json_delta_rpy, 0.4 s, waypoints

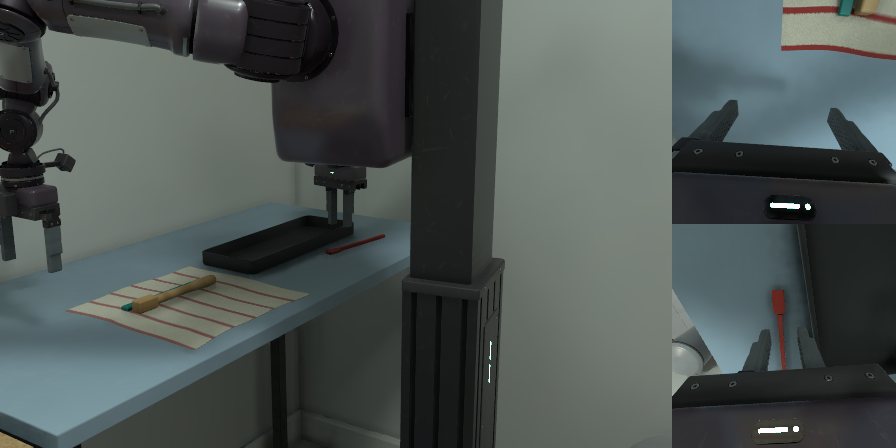R 258 -407 67, 1 0 -100, 96 -29 0, 32. L 535 188 111, 0 0 -100, -99 17 0, 110. Base. Camera -403 1057 461, 40 -88 -24, -91 -42 -1

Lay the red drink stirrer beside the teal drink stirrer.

{"right": {"position": {"x": -17.5, "y": -41.1, "z": 0.1}, "rotation": {"roll": -0.3, "pitch": 0.4, "yaw": -0.7}}, "left": {"position": {"x": 0.0, "y": 0.2, "z": -0.1}}}
